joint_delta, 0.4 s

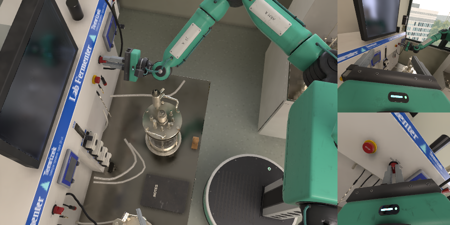R joints 96 40 -122 97 -17 -60 -110, 803 -240 545, 100 0 0, 0 -60 80, 10. L joints 34 46 3 109 -73 63 -35, 602 301 731, 51 -86 -7, -86 -50 -7, 110. Torso joints 891. Camera 462 312 1606, 7 -35 -93, -98 -19 0

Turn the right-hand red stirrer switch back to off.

R506496490499505500491520 L499499500500500500499500 T501
